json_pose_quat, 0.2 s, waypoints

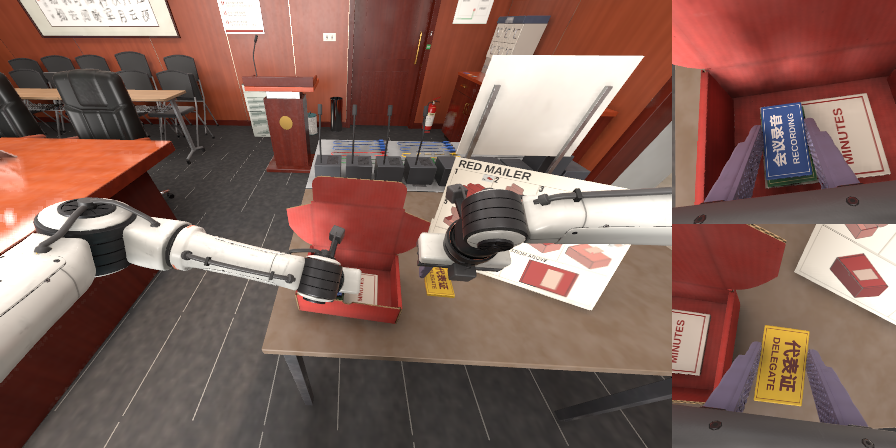R 465 -207 131, 37 -13 -92, -12 -99 9, 54. L 499 27 44, 57 -5 -82, -9 -100 0, 49. Base. Head 3 42. Camera 154 4 547, 74 4 -67, 5 -100 0
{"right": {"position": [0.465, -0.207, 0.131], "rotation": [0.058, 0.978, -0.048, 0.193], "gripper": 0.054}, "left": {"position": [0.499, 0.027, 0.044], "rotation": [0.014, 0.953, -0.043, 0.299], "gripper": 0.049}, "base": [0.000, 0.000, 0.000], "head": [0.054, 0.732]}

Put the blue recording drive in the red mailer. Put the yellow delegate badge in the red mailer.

{"right": {"position": [0.465, -0.206, 0.131], "rotation": [0.059, 0.978, -0.052, 0.193], "gripper": 0.044}, "left": {"rotation": [0.014, 0.953, -0.040, 0.299], "gripper": 0.064}}
